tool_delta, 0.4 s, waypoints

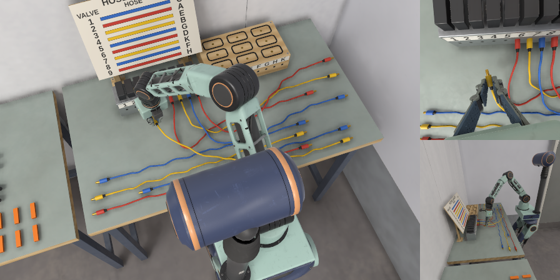R -244 1196 698, -10 98 15, 86 1 51, 14. Base. Camera 1295, -3 89 45, 100 3 0

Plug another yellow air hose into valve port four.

R551521547495502524486 B500500500
